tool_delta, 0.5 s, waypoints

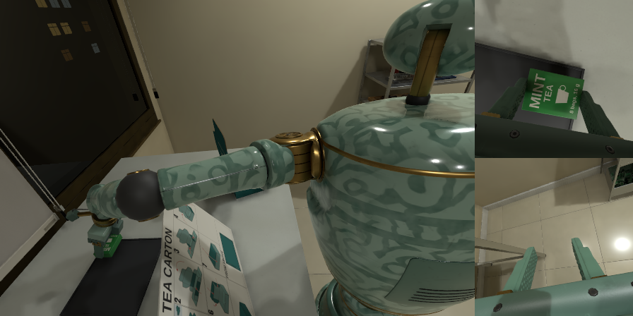R 519 501 837, -15 75 64, 98 18 1, 50. L -504 575 461, -40 92 1, 4 1 100, 74. Base. Camera 631, -7 54 84, 99 13 0

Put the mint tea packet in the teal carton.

R500501500500500500500 L480568350498500504498 B500500500
